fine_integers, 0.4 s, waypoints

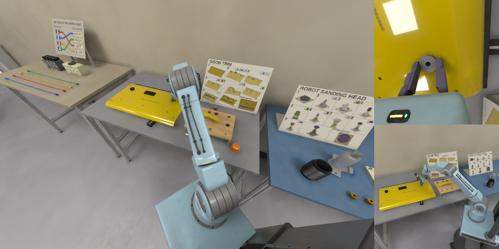R 708 -155 71, 33 26 -91, 62 -78 0, 33. Head -30 47. Camera 10 145 595, 59 -34 -73, -50 -87 0
70839,-15537,7111,-27749,-9625,-6048,3259,-5228,8208

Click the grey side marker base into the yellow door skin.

70786,-15623,7410,-27743,-9625,-6047,4277,-5223,8208
